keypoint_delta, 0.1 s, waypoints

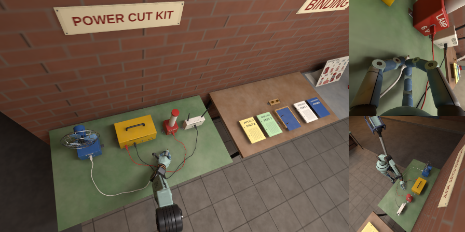R 154 1236 357, 26 53 80, 92 -39 -4, 5, tips 0 -13 145, 4 2 140, -10 10 145. Base. Camera 1256, 15 87 47, 99 -17 0

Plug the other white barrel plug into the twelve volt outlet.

R500501500503496501494500502t500510494i496497498m511487492 B501500500
